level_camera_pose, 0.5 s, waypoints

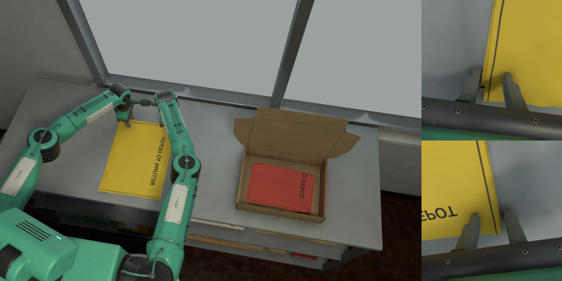R -189 1444 809, -2 100 -4, 16 4 99, 36. L -375 1443 836, 0 100 -5, -16 -5 -99, 34. Base. Camera 1457, 0 89 45, 100 0 0
R453861452498600496516504599036 L406861459500600495484495401034 B500500500

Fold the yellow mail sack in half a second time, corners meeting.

R453862451499600496516504599024 L406862458500600495484495401024
